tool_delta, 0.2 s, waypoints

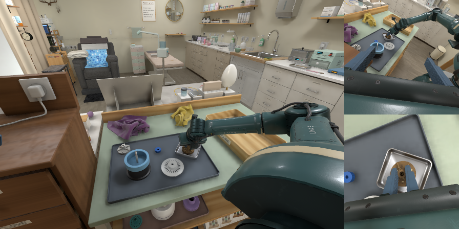R 80 507 560, -8 85 53, 99 -1 16, 17. L -300 182 171, 76 35 54, 61 -10 -79, 110. Base. Camera 1355, 0 51 86, 100 0 0

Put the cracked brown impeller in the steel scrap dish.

R498500503500500500483 B500500500
